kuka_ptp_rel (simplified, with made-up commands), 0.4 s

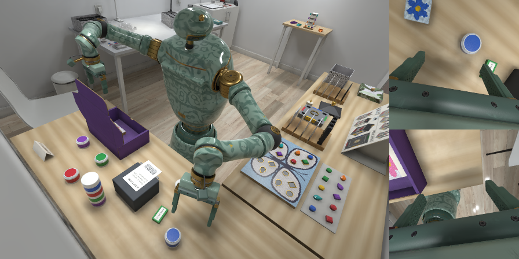R joints 130 57 -99 114 145 -117 96, 484 -263 950, 0 0 -100, 0 -100 0, 110. L joints 86 64 -56 89 97 -106 75, 627 469 891, 38 16 -91, 37 -93 0, 103. Torso joints 175. Base. Camera 885 620 1496, -61 -43 -66, -65 76 10

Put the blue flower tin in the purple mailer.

L: PTP_REL {A1 -0.50, A2 -3.13, A3 3.56, A4 -21.83, A5 -4.31, A6 8.33, A7 -21.67}
